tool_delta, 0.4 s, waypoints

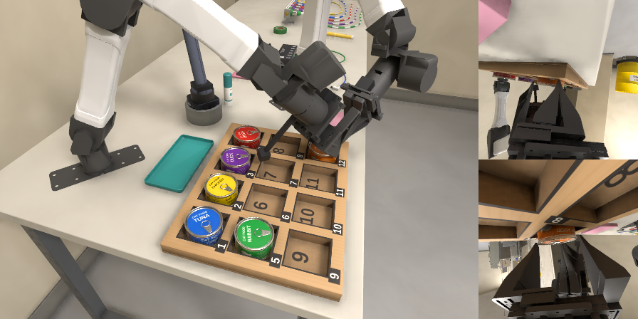R 184 401 528, 68 65 33, -44 0 90, 75. L 240 411 559, -61 60 -52, 65 0 -76, 0. Camera 447, 0 64 76, 100 1 0

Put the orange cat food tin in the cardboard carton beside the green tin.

R504499504500500500499 L500500500
